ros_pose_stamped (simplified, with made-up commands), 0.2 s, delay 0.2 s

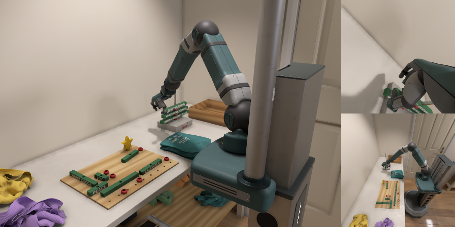R 631 -264 874, 6 -22 -97, 97 -21 11, 24, tips 17 19 107, 16 73 108, 7 44 74. Base. Camera -283 837 1371, 57 -75 -33, -80 -61 0
pose: {position: {x: 0.6312, y: -0.2642, z: 0.8738}, orientation: {x: 0.776, y: 0.620, z: -0.045, w: 0.104}}
gripper: {position: 0.0242}
thumb: {thumb_x: 0.0169, thumb_y: 0.0194, thumb_z: 0.1068}
index: {index_x: 0.0165, index_y: 0.0734, index_z: 0.1075}
middle: {middle_x: 0.0066, middle_y: 0.0439, middle_z: 0.0744}
base: {forward: 0.0000, left: 0.0000, turn_left: 0.000}

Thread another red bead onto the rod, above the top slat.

pose: {position: {x: 0.6154, y: -0.1820, z: 0.8566}, orientation: {x: 0.834, y: 0.549, z: 0.045, w: 0.024}}
gripper: {position: 0.0226}
thumb: {thumb_x: 0.0162, thumb_y: 0.0213, thumb_z: 0.1061}
index: {index_x: 0.0165, index_y: 0.0719, index_z: 0.1078}
middle: {middle_x: 0.0056, middle_y: 0.0439, middle_z: 0.0744}
